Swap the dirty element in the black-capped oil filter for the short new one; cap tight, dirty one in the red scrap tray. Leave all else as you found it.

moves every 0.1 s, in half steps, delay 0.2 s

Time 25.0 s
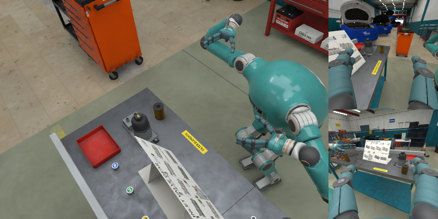C549 R543725545450507414414500551126t500425646i512574647m488574647e538778629 L559736420423507563563503577126t500575645i512426647m488426647e642796375

hold
R500496500 L500496500
R502488500e498488499 L502488500e492494500
R502478501e497478497 L502478500e488486501
R500468502e497470497 L500468500e488476503
R500460502e499464496 L500460502e490466502
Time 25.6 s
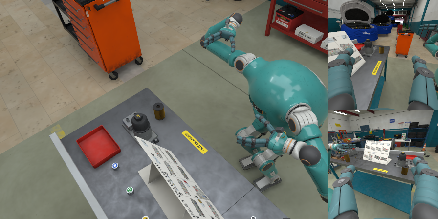C549 R543723545450506414414500550126t500425646i512574647m488574647e538777629 L560734420423506563563503577126t500575645i512426647m488426647e641795374

R502452500e500454498 L502452501e490458500
R502446500500500502500e502448500 L502444500500500500500e489452498
R502448500e504450501 L500446500e491452498
R500456500e502460500 L500456500499500502500e496460501
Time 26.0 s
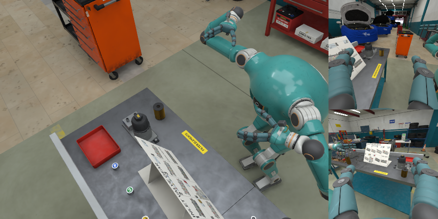C549 R544712546450506414414499550126t500425646i512574647m488574647e538765628 L560722420423506563563503577126t500575645i512426647m488426647e638784374

R500460500e502464500 L500462500e499464502
R500458502498500500500e502462500 L502458500e499462502
R500460502e502464500 L502458500e497462503
R502460501e504462499 L500458502e497460503
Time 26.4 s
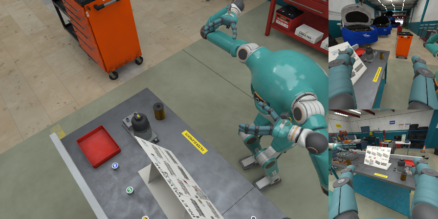C549 R544703546450506414414499550126t500425646i512574647m488574647e538758628 L560714420423506563564504577126t500575645i512426647m488426647e638778375

R502456500e504456499 L500454502e499458502
R502458500e504460499 L502458500e501460504
R502458501e504462499 L502460500e501462506
R502454501500502502500e506458501 L502454500e501456506
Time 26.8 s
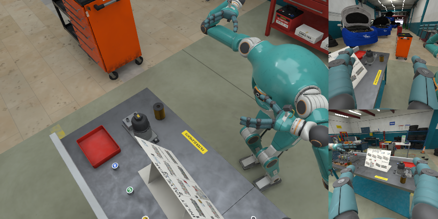C549 R544694546450506414414499550126t500425646i512574647m488574647e539749628 L560704421423506563564504577126t500575645i512426647m488426647e637768375

R502456500e513462503 L502454500500498502500e504456507
R502454500500500500500e530464516 L502452500e504454507
R502454501e546466528 L502454501500500500500e504454507
R502456501e552466531 L500458502e504456509
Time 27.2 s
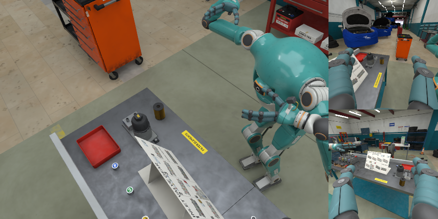C549 R545684546449505414414498551126t500425646i512574647m488574647e541740628 L561694420422505563563504578126t500575645i512426647m488426647e637759377

R500460500e547468524 L500462500e507458511
R498464499e532470513 L498464499e507460513
R496472499500500498500e521478503 L495474497e509466514
R493482497e516488498 L493486497500500498500e512474516
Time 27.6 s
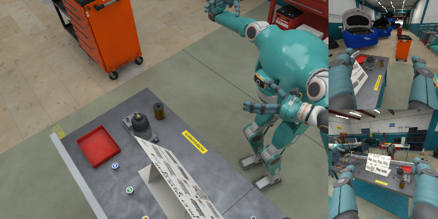C549 R545674546449505414414498551126t500425646i512574647m488574647e551732634 L561684421423505563563504577126t500575645i512426647m488426647e638749379

R491494498501500498500e507496496 L493498497501500496500e507486511
R491502498 L493504497
L495506497
hold
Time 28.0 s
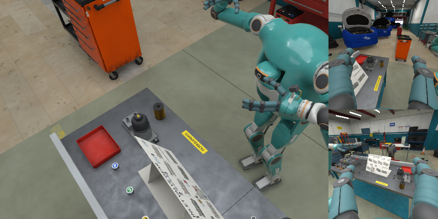C549 R543672545450507414414500550126t500425646i512574647m488574647e554729634 L559683420423507563564502577126t500575645i512426647m488426647e640744382

hold
R502496501500500500500
B502499501
B507496503
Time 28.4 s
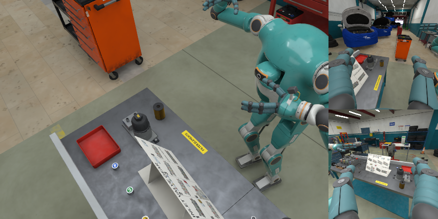C549 R543672545450507414414500550126t500425646i512574647m488574647e554729634 L559683420423506563563502577126t500575645i512426647m488426647e640744382

B515491506
B525486509
B534481512
B541477515
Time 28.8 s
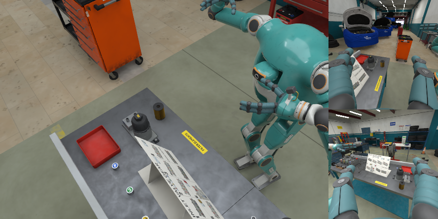C549 R538671545451507413413500549126t500425646i512574647m488574647e549729634 L556682420422506562562503578126t500575645i512426647m488426647e637744382

B546474518
B551471520
B555469521
R498500500 L496498501 B557468521
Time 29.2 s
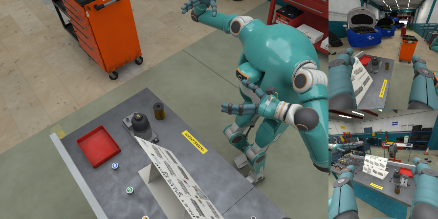C549 R512671543456507411410500544126t500425646i512574647m488574647e516729632 L537682419419506558558503582126t500575645i512426647m488426647e619744387

B558468522
B558468522
B557468522
B554470521
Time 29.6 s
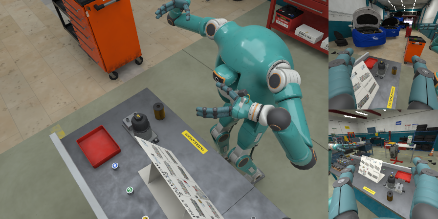C549 R485672540461507408408500539126t500425646i512574647m488574647e489729630 L517682417415506553553503585126t500575645i512426647m488426647e604744389

B550473519
B544476516
B537479514
B530483512
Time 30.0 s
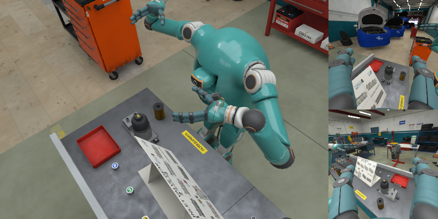C549 R454672533467507406405500533126t500425646i512574647m488574647e448729622 L494682413412507547547503588126t500575645i512426647m488426647e581744391

B522487509
B513492505
hold
hold
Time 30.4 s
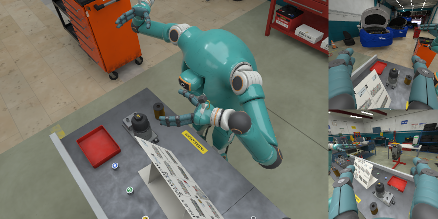C549 R442672530470507405405500530126t500425646i512574647m488574647e434729619 L485682412411507545545503589126t500575645i512426647m488426647e573744392

hold
hold
hold
hold
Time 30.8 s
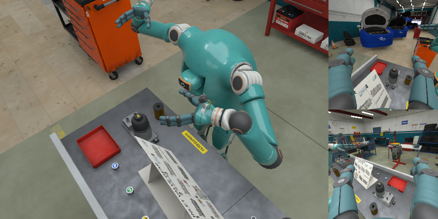C549 R443671530470507405405500530126t500425646i512574647m488574647e434729619 L487682412411506545545503589126t500575645i512426647m488426647e573744392

hold
L502500500
R500500500
R496502499500500498500
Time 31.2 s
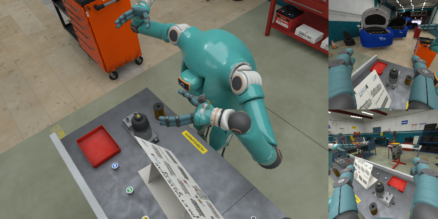C549 R443671530470507405405500530126t500425646i512574647m488574647e434729619 L486682412411506545545503589126t500575645i512426647m488426647e573744392

R493502496501498496500
R490502492502496491500e491500490
R487504487502496489500e485504481
R484508483503494485500e485504479
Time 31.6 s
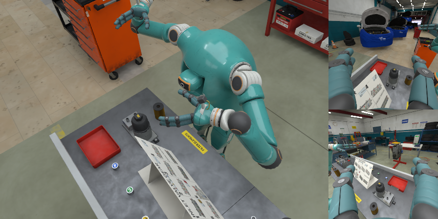C549 R441672529472508404404503529126t500425646i512574647m488574647e433729618 L486682412411506545545503589126t500575645i512426647m488426647e573744392

R481510480504494483500e482504475
R478514474506492480500e479506472
R476514469506490480500e481504470
R476518460509490477500e475504463
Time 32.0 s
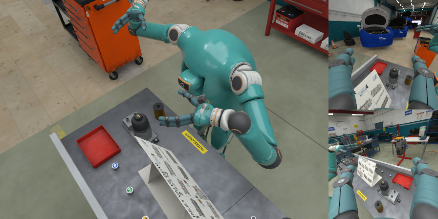C549 R438674525477513404404513525126t500425646i512574647m488574647e430730614 L486682412411506545545503589126t500575645i512426647m488426647e573744392

R477522456511490475500e474500457
R478528450513488474500e475500453
R482530442515488476500e474498449
R487532435519488477500e473492445
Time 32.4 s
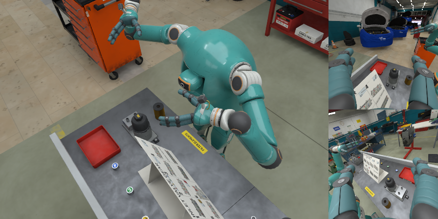C549 R432680515490525404406531517126t500425646i512574647m488574647e424731604 L486682412411506545545503589126t500575645i512426647m488426647e573744392

R490540430523486476500e474490442
R496544429523486476500e476488442
R501548426526488480500e478484439
R507550426529488483500e479480435
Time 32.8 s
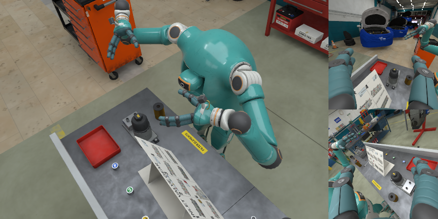C549 R431687502504539408411543514126t500425646i512574647m488574647e419729594 L486682412411506544545503589126t500575645i512426647m488426647e573744392

R514552427531490484500e483474434
R519558430534490486500e487474435
R519560434535492492500e489470437
R521562440536492494500e492468438
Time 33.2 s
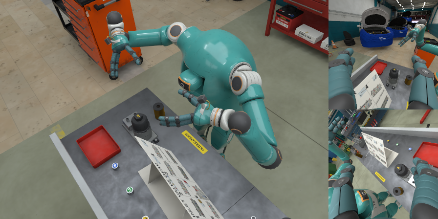C549 R434701484520560423416551518126t500425646i512574647m488574647e414723576 L486682412411506545545503589126t500575645i512426647m488426647e573744392

R520562446536494496500e494468440
R520560454537496500500e499464443
R516558461535498502500e502464446
R513554468532500505500e503466452
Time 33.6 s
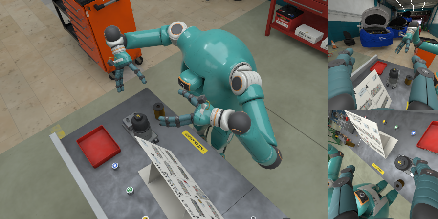C549 R438714473525576441416548526126t500425646i512574647m488574647e413718566 L486682412411506545545503589126t500575645i512426647m488426647e573744392

R509552475530500507500e504468456
R506548480529502508500e507468459
R503542485527502508500e508470463
R502536489523502509500e509472467
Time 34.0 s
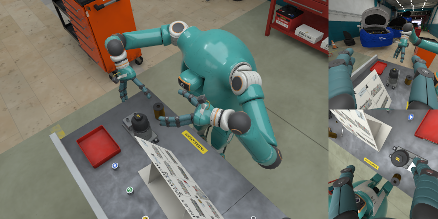C549 R441727467521591464415535538126t500425646i512574647m488574647e414709553 L486682412411506545545503589126t500575645i512426647m488426647e573744392

R498532492521502510500e508476473
R497524495516504509500e507478478
R495520497514504507500e506484482
R496514499510502506500e505490486
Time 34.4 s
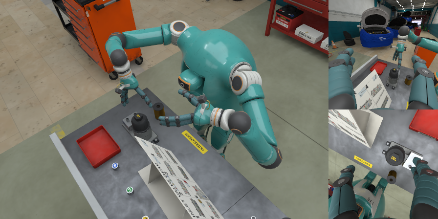C549 R441734465515596478413524544126t500425646i512574647m488574647e415705548 L486682412411506545545503589126t500575645i512426647m488426647e573744392

R498508499505500503500e502492491
R500506500502500501500
hold
hold
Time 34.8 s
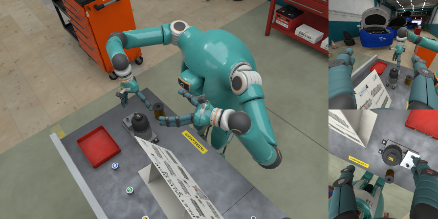C549 R440737465512598484413518546126t500425646i512574647m488574647e416702544 L486682412411506545545503589126t500575645i512426647m488426647e573744392

hold
hold
R494514501512544499500t500507500i500494500m500494500
R491530504525588500500t500512500i500488500m500488500
R491542504530602503500t500511500i500489500m500489500
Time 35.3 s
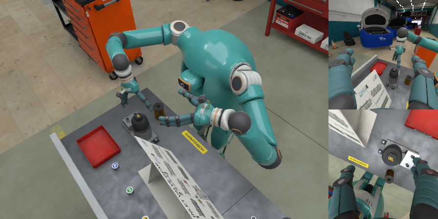C549 R440737465511598484413518546126t500425646i512574647m488574647e416702544 L486682412411506545545503589126t500575645i512426647m488426647e573744392

R491552504527604508500t500509499i500490499m500490499
R493556504518604506500t500507500i500489500m500489500
R495556503507604503500t500506500i500496500m500496500
R499552502502604500500t500506500i500495500m500495500
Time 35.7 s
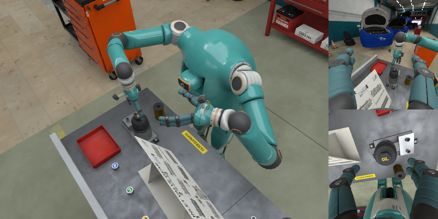C549 R437747466500600500475500597103t500439646i512559647m488559647e418701539 L486682412411506545545503589126t500575645i512426647m488426647e573744392

R500546500500606500500t500501500i500498500m500498500
R500538500500606500500t500507501i500489500m500489500
R500530500500604500500t500501500i500498500m500498500
R500524500500604500500t500502500i500498500m500498500
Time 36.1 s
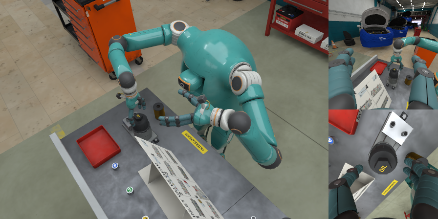C549 R437758467500600501551500586093t500444646i512554647m488554647e418705539 L486682412411506545545503589126t500575645i512426647m488426647e573744392

R500522500502606500500t500500499i500503500m500503500
R500518500502604500500
R500516500500604500500
R500512500500604500500
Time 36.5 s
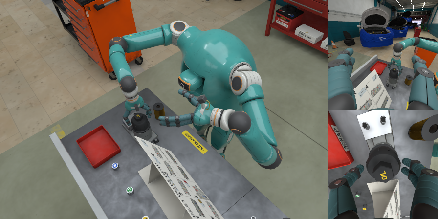C549 R437763467500600501594500534087t500447646i512550647m488550647e418706539 L486682412411506545545503589126t500575645i512426647m488426647e573744392

R500512502502606500500
R500512500502604500500
R500510500500596500500
R500506500500562500500
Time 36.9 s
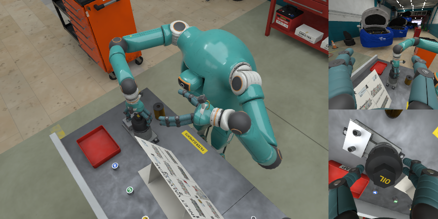C549 R437766467500600501590500457087t500447645i512552647m488552647e418706539 L486682412411506545545503589126t500575645i512426647m488426647e573744392

hold
hold
hold
hold
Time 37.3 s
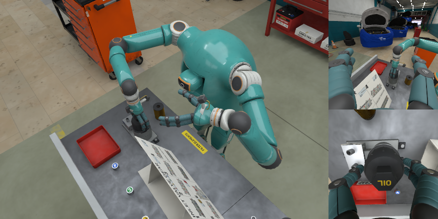C549 R437767467500600500561500421087t500447645i512552647m488552647e417707539 L486682412411506545545503589126t500575645i512426647m488426647e573744392

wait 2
Rt500510500i500492500m500492500 L497514503500494492500t500492500i500509500m500509500
R500500498t500513500i500489500m500489500 L491528506500486484500t500488500i500512500m500512500
R500500498500498500500i500489500m500489500 L489538507501480477500t500489500i500511500m500511500
R500500498500496500500t500496500i500501500m500501500 L487544507502478475500t500491500i500511500m500511500
R500500500500494500500t500508500i500493500m500493500 L487546507500478475500t500493500i500511500m500511500
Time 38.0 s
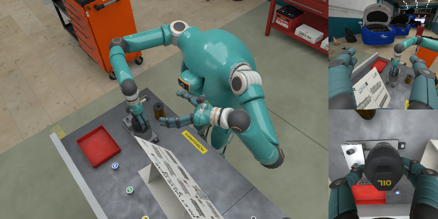C549 R437767467500600501562500421074t500454646i512546647m488545647e418707539 L485686412409514538539499592113t500566646i512436647m488436647e578741392

R500500500500490500500t500521497i500483498m500484498 L485546506500478473500t500494500i500511500m500511500
R500500500500482500500t500531494i500476497m500477497 L485546508502478473500t500494500i500511500m500511500
R500500500500470500500 L485546508502478473500t500494500i500504500m500504500
R500498500498452500500t500533492i500472495m500474495 L485544508500478473500t500493500i500504500m500504500
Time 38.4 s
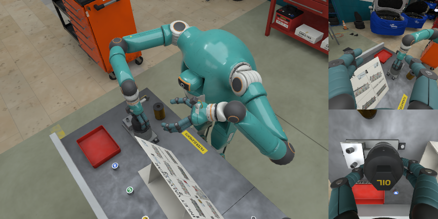C549 R437767467500600501565500424073t500455646i512545647m488544647e418707539 L482696413408529525524493597094t500558646i512447647m488447647e584735392

R500498500498434500500 L485544508500478473500i500500499m500500499
R500498502500410500500t500532493 L485546508502476473500t500496500i500507500m500507500
R500498502500392500500 L487546507502476473500t500500499i500502500m500502500
R500498502498386500500 L487544507500478473500t500499499i500502500m500502500
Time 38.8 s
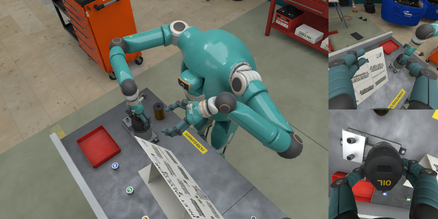C549 R437768466500600500591500458071t500456645i512544647m488544647e417708539 L478708415414550508503489599081t500550646i512453647m488453647e587718391

R500498502498384500500 L487544505500478475500t500487499i500509499m500509499
R500498502500382500500 L485546506502478475500t500497500i500499500m500499500
R499498502500384500500e500496502 L485548506502478473500
R499498502498384500500 L483546508502476473500
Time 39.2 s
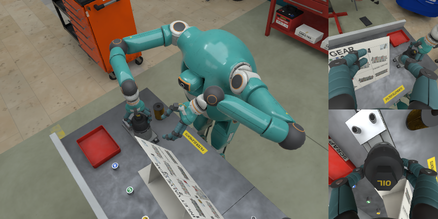C549 R437767466500600500595500531071t500456645i512544647m488543647e417709539 L476716416423564496486489598074t500547645i512457646m488457646e584707390

R499498502498384500500 L483546508502476473500i500497500m500497500
R497498503500384500500 L483546508500478473500
R497498503500384500500 L483544506500480473500
R497498503498384500500 L485540506501480477500
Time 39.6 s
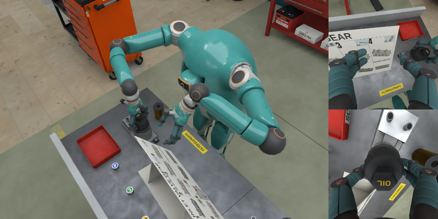C549 R437767466500600500526500597071t500456645i512544647m488543647e418709539 L472729417442580484465493593075t500547645i512455647m488455647e561709386

R496498501498384500500 L487534507500484482500
R496498501498386500500 L493520504499492488500
R496498501498386499500
R496498499498384499500
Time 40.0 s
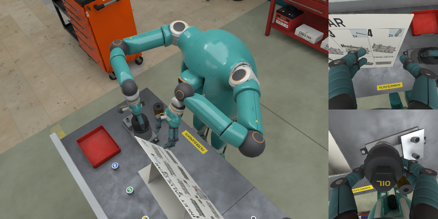C549 R437767467500600501452499588071t500455645i512544646m488543646e418710539 L470736418457587478453499588075t500547645i512454647m488454647e550711387

R496498499498384500500
R496498499496384499500
R496498499498384499500
R498496499498384499500
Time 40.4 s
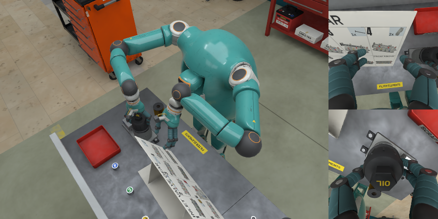C549 R437767467499600501400499509071t500455645i512544646m488543646e417711539 L470737418459588477452500588075t500547645i512454647m488454647e548711387

R498496499500384498500e500494500
R498496499500384498500
R500494498498384500500
R500494498498384500500
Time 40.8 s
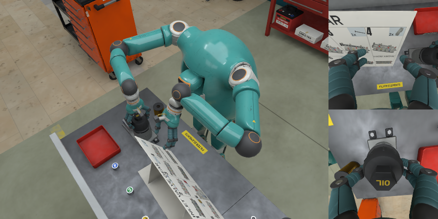C549 R437767467500600500422500437071t500455645i512543646m488543646e417711539 L470737418459588477452500588075t500547645i512454647m488454647e548711387

R500494498500392500500
R500494500500432500500
R500494500500476500500
hold
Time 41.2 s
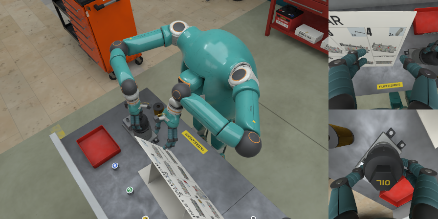C549 R437767467500600500502500400071t500455645i512543646m488543646e417711539 L470737418459588477452500588075t500547645i512454647m488454647e549711387

hold
R500496500t500525496i500480498m500481498
R500498500t500509500i500493500m500493500
R500500500500502500500t500499500i500501500m500501500
R500500500500504498500t500498500i500502500m500502500
R500500500501508498500t500497500i500503500m500503500
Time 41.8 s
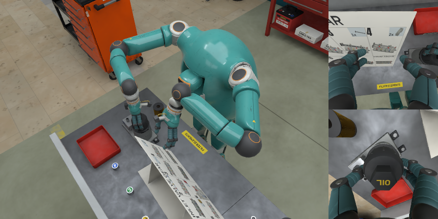C549 R437767467500600500506500400073t500454646i512544647m488544647e417711539 L470737418459588477452500588075t500547645i512454647m488454647e549711387

R500500500502520500500t500497500i500504500m500504500
R500500500500554502500t500494500i500506500m500506500
R500500500500588500500t500496500i500504500
R500500502502604500500t500498500
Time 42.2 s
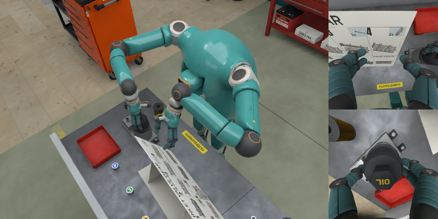C549 R437767466500600500486500401081t500450646i512549647m488548647e417711539 L470737418459588477452500588075t500547645i512454647m488454647e549711387

R500500502502606500500
R500500500500608500500
R500500500500608500500
R500500500502608500500
